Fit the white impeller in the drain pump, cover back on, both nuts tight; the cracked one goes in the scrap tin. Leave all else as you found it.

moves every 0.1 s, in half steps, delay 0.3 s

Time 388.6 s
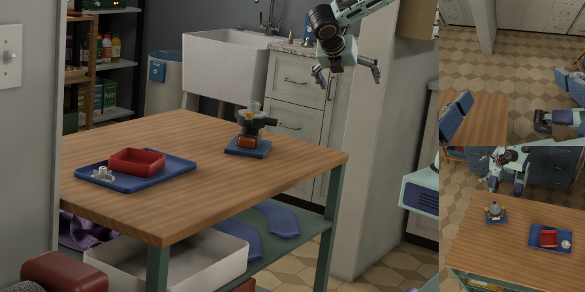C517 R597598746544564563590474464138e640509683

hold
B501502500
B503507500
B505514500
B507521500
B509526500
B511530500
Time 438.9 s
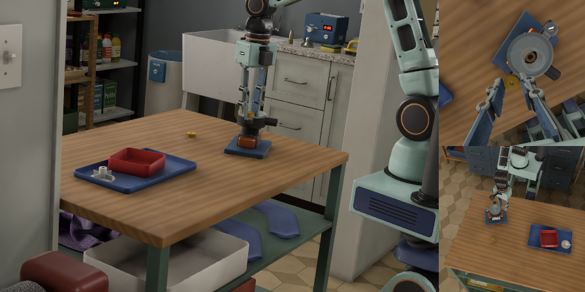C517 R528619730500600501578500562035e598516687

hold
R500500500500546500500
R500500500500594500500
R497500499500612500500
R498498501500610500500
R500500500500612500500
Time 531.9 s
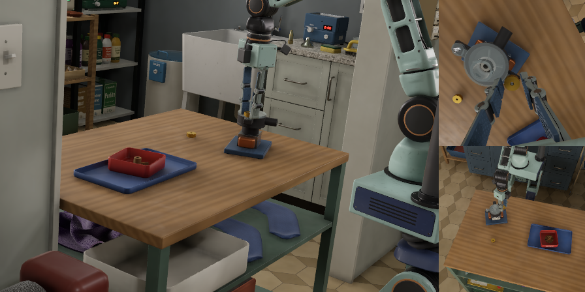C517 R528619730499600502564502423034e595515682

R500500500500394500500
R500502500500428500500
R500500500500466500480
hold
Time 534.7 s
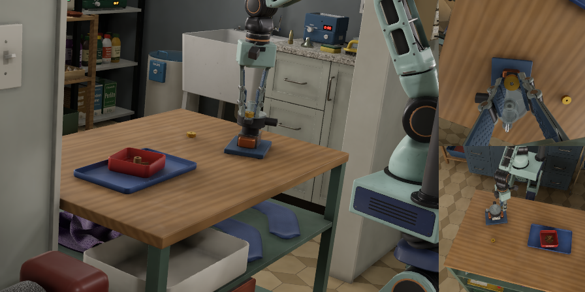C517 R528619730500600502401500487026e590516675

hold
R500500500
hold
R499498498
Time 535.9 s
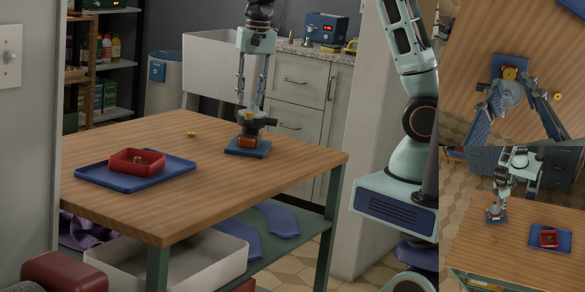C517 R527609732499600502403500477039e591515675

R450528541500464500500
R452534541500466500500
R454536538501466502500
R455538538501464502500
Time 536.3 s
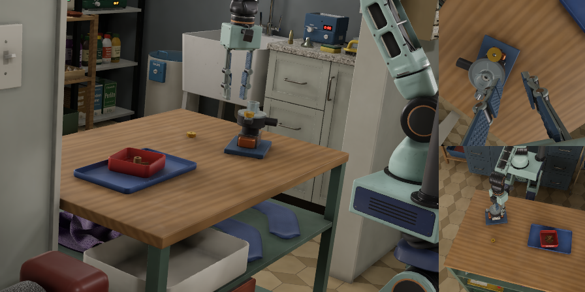C517 R517610740500600501412501453039e583521682

R457540537501464502500
R459542535501466502500
R459544535503466501500
R459546535503464501500
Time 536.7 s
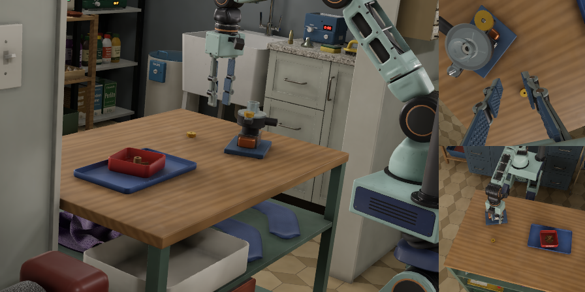C517 R507618749500600501427501431039e573531691

R462546533500464500500
R464548533500466500500
R467548528501468502500
R471546522501470502500
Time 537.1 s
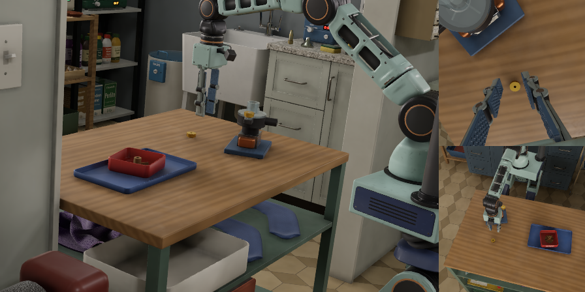C517 R499627755500600501445501416039e566543699

R482534516501478502500
R490524509501486502500
R497510503
hold
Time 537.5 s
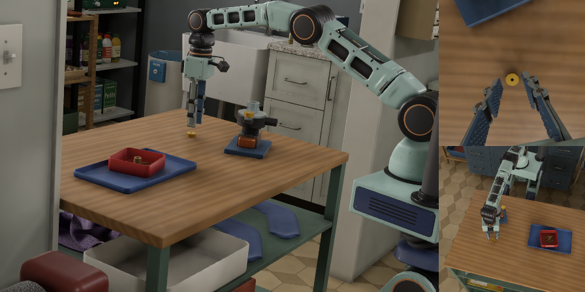C517 R492638762500600501469501405039e560556706

hold
R497506499
R495514497
R495520497
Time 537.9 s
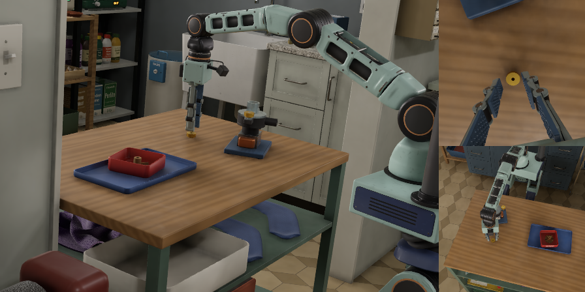C517 R491640762499600501473501404039e560559708

R497520499
R500518500
R500516500
R500510500
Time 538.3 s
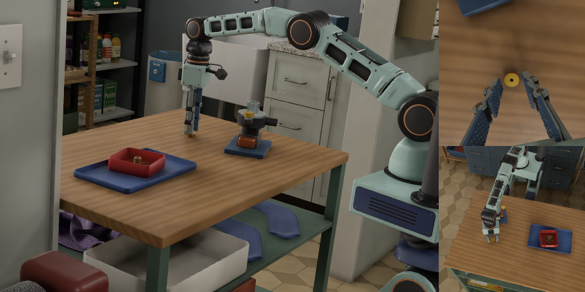C517 R490643762499600501473501404039e559560708

hold
hold
R500500500499500498475
hold
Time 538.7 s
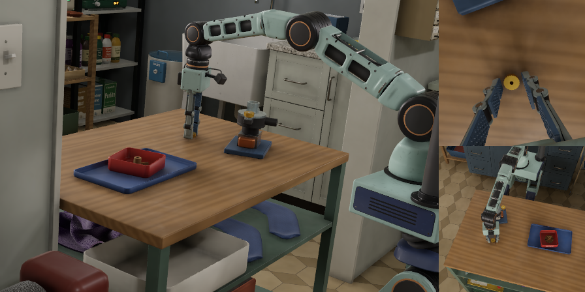C517 R490646762499600501473501404039e559561708

R500500500
hold
hold
hold
hold
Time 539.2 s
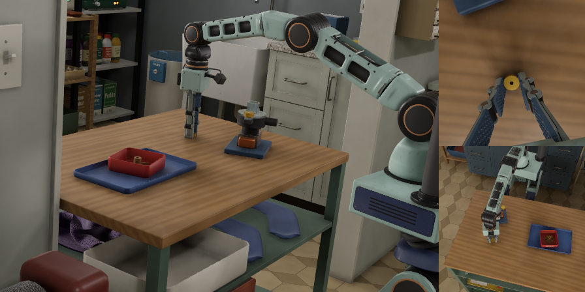C517 R490646762500600501473501404025e558562708

hold
R500486500
R502468499500498500500
R510442499500488500500
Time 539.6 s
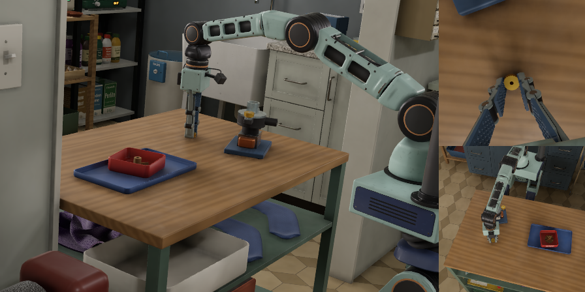C517 R490646762500600501473501404024e558562708

R522422497500480500500
R541412495500476500500
R557414494500474500500e544420475
R571424492500474500500
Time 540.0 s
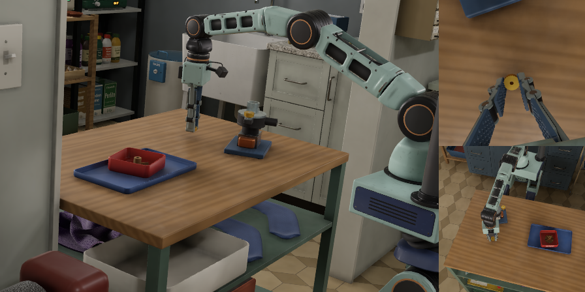C517 R490641762500600501475501403024e560558707

R580430489499474498500
R587440489499474498500
R591448489499472498500
R596458490499472498500
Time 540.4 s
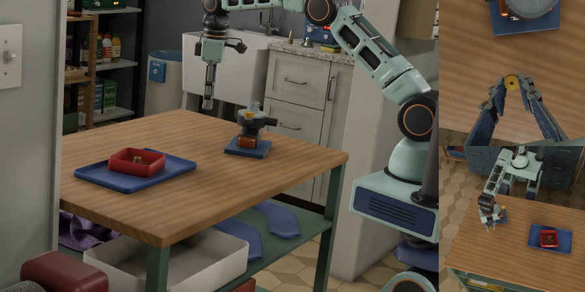C517 R502621761499600502496502400024e569541702

R595470488499474498500
R579494491499480498500
R556512492499484498500
R530526495497488499500
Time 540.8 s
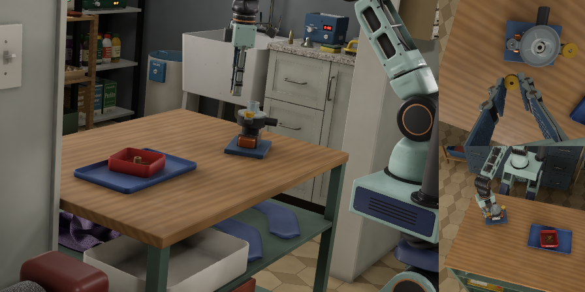C517 R522610758499600502516502401024e585526696

R510528499499492498500
R501518502499496498500
R498506501
hold
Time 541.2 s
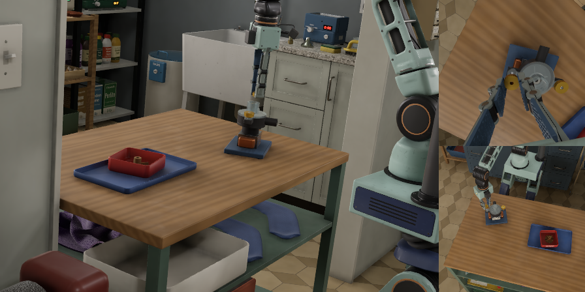C517 R535611756499600501529502404024e593520693

hold
R497502499
R497506499
R499510498
R500514500
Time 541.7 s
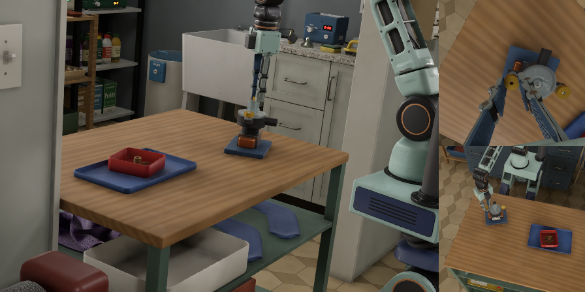C517 R535614756500600501531501405024e592520693

R500518500
R500518500
hold
hold
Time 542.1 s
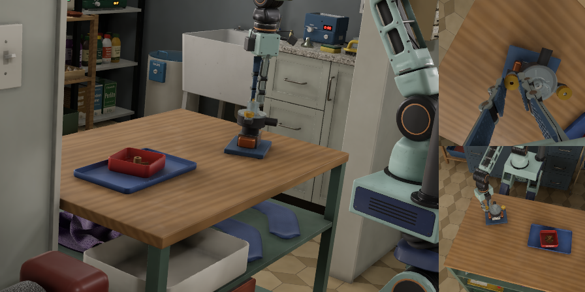C517 R535616756500600501531501405024e592521694

R500502500500546500500
R500502500500592500500
R500500500502608499500
R500500500502612499500
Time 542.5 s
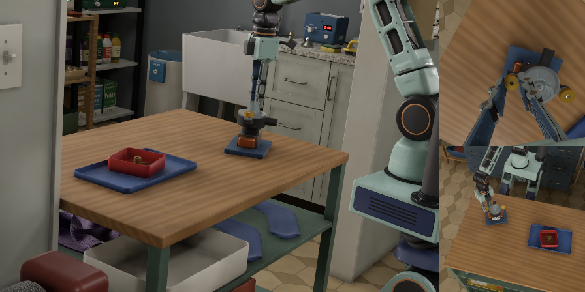C517 R534618756500600501531501405024e591521694

R500500500500612500500
R500500500500612500500
R500500500502612499500
R500500500502612499500
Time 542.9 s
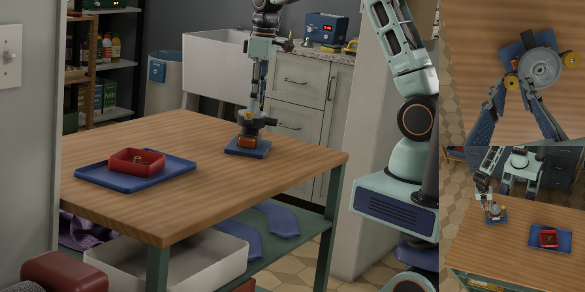C517 R534618756500600501457501410024e589522692

R499500498502612499500
R499500498502612499500e479506480
R499500498500612500500
R499500498501610502500
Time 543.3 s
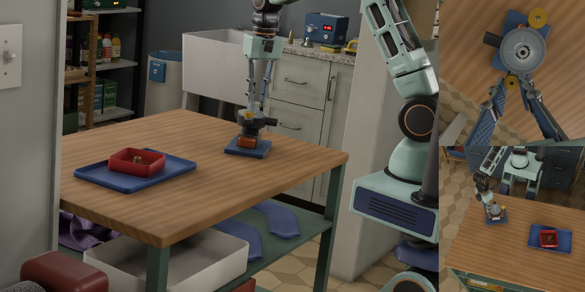C517 R535618756500600501404501471024e585522689

R499500498503610501500
R499498498500610500500
R499498498500614500500
R499498498501612502500
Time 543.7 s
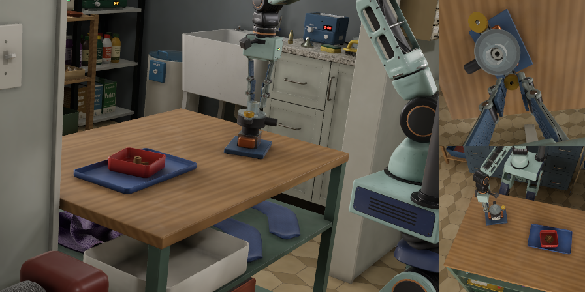C517 R535618756500600501414500552024e581523685

R499498498501612502500e474512479
R497498499500612500500
R497498499500612500500
R497498499500606500500
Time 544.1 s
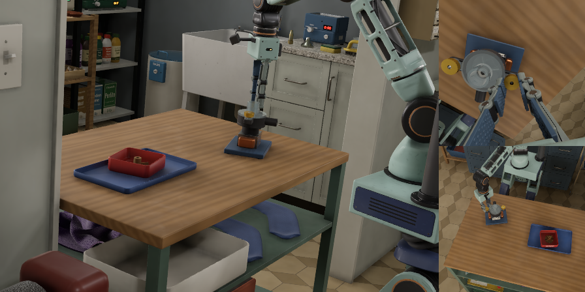C517 R535618756500600501480499598024e577525682

R497498499502580499500
R497498499502548499510
R498498501500522500500
R500500500500508500500
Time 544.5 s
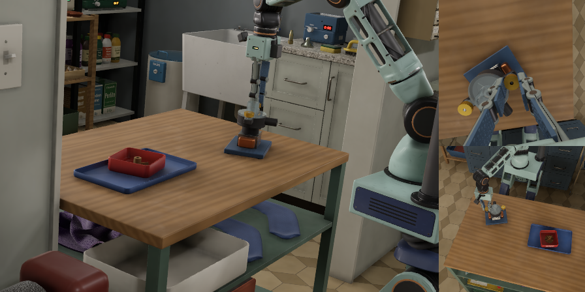C517 R535618756500600500558500581024e571528678

hold
hold
hold
R501500502500452500500
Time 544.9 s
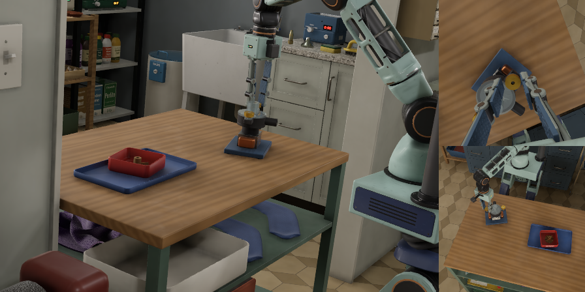C517 R534618756500600501575500566034e570529677

R500500500500406500500
R503500501500390500500
R500500500499390498500
R500500500500388500500
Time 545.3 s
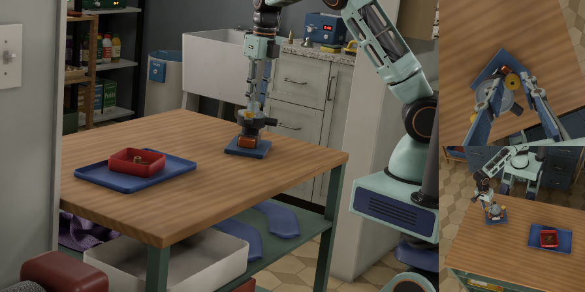C517 R534618756500600501566499575034e571529678

R500498500500388500500
R502498499500388500500
R498500501500388500500
R500502500500388500500
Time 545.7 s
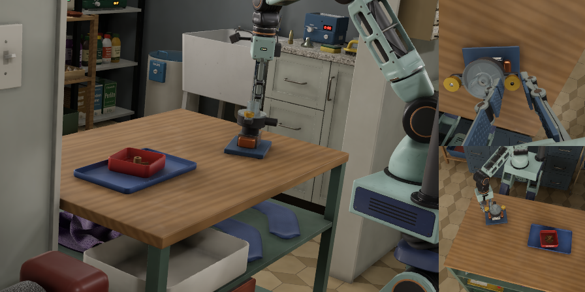C517 R535618756500600501489499599034e576525682

R500500500499388498500
R500500500499386498500
R500500500498388501500
R501500502498390501500
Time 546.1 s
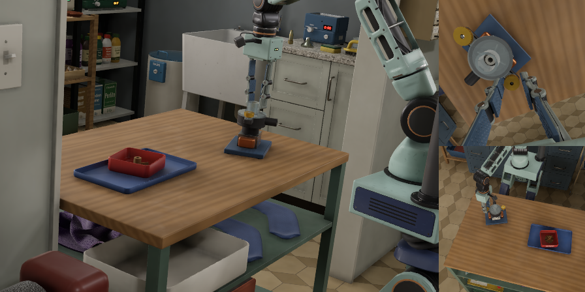C517 R535618756500600501419499559034e581523685

R501500502500388500500
R500500500500388500500e511496509
R500500500500386500500
R500500500500388500500
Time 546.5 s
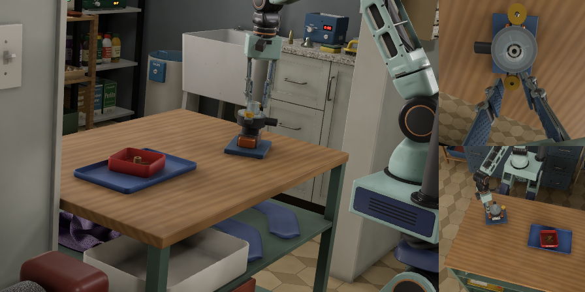C517 R535618756500600501402500479034e585522689

R500500500499388498500
R500500500499388498500
R500500500500388500500
R501500502500388500500
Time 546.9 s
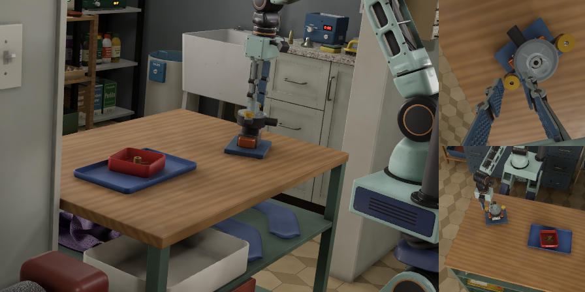C517 R535618756500600501450501413034e588521691

R502500499500386500500
R500500500500388500500
R500500500500388500500
R500500500499388498500
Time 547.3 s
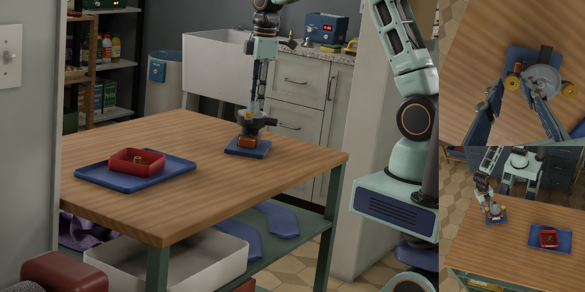C517 R535618756500600502531501405034e592521694

R500500500499394498500
R500500500500428500500
R500500500498466501480
R500500500498490501500
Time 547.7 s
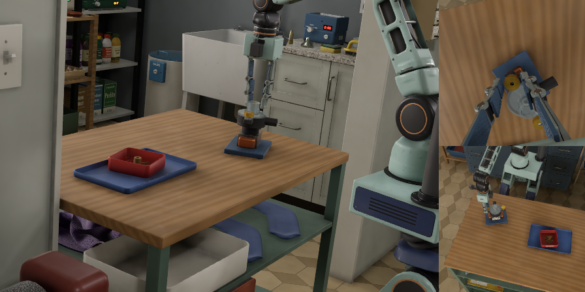C517 R535618756500600501591501460034e595521697

R500500500500506500500
R500500500500538500500
R500500500500572500500
R500500500500596500500
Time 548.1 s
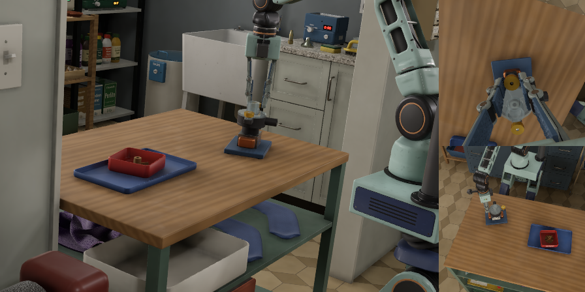C517 R535618756500600501600500493029e596522699

R500500500502608499500
R500500500502612499500
R500500500500612500500e481500481
R500500500500610500500
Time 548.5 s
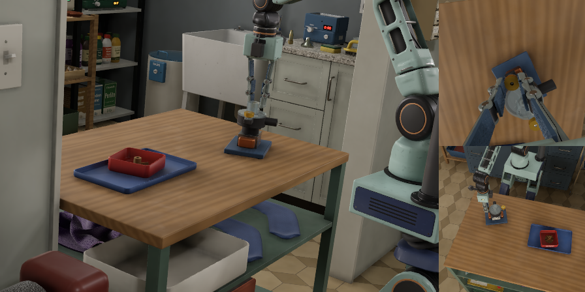C517 R535618756500600501591500458024e595521697

R500500500502612499500
R500500500502614499500
R501500502502612499500
R501500502502614499500
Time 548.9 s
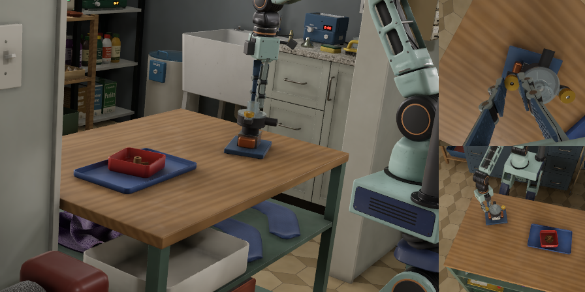C517 R535618756500600501521501402024e591521694

R501500502502612499500
R501500502502612499500
R501500502502612499500
R501500502502612499500
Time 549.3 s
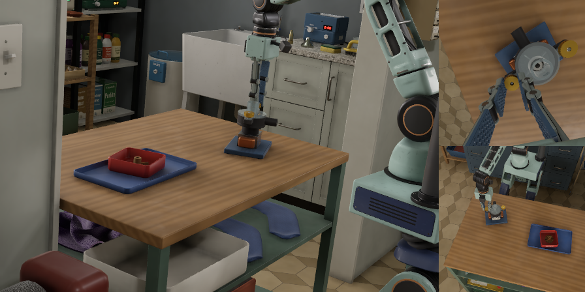C517 R535618756500600501441501420024e588522691

R501500502502612499500
R501500502502612499500
R501500502502614499500e475508481
R501500502502612499500
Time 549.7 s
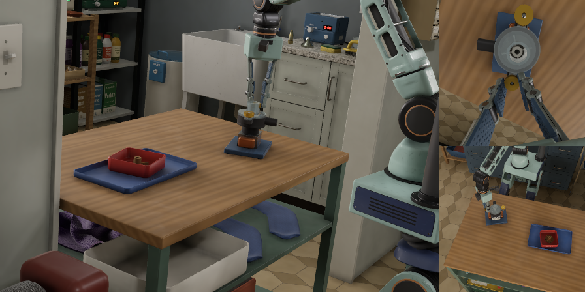C517 R535618756500600501400500490024e585522688

R501500502502612499500
R503500501502612499500
R503500501500612500500
R503500501500612500500
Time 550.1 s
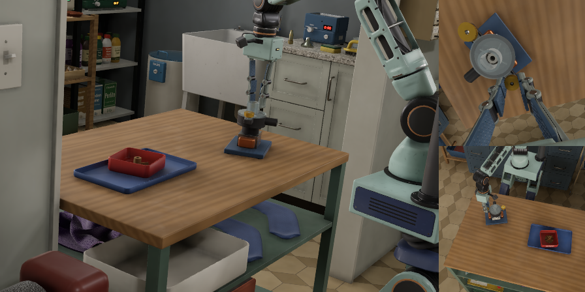C517 R535618756500600501427499568024e580524685

R503500501501612497500
R503500501499612498500
R503500501500606500500
R502500499500578500500
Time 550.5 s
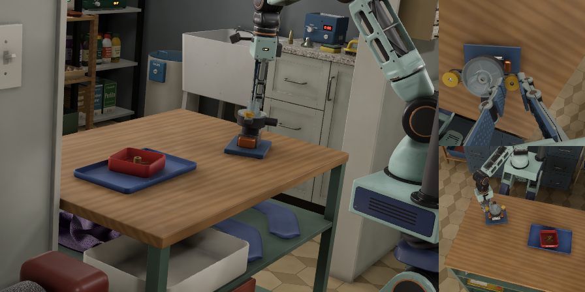C517 R535618756499600501490499600024e576526681

R502500499500548500510e482512489
R502500499500524500500
hold
hold
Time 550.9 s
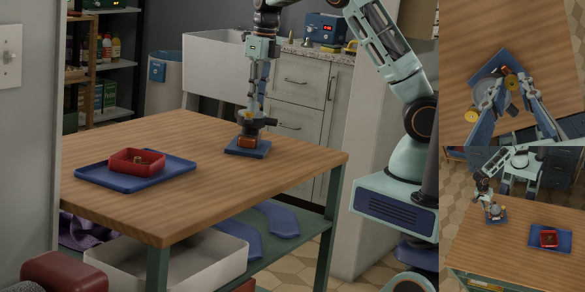C517 R535618756500600501568500574024e571528678

hold
hold
hold
R500500500500454500500
R500500500500408500500
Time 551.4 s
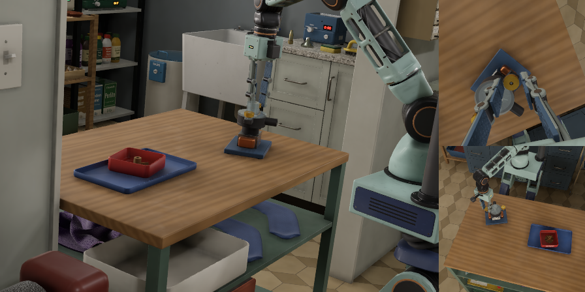C517 R535618756500600501575500566034e570529677

R501500502500390500500
R500500500500388500500
R500500500502388499500
R500500500502388499500
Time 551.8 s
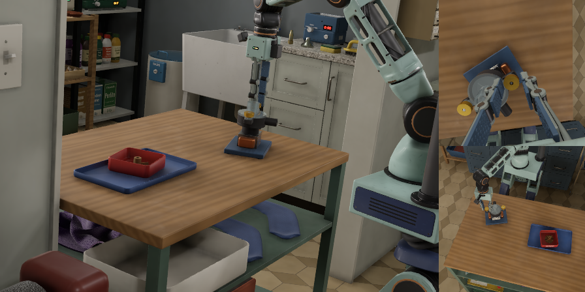C517 R535618756500600501540499592034e572528679

R500500500499388498500
R500500500499386498500
R500500500500388500500
R500500500498388501500
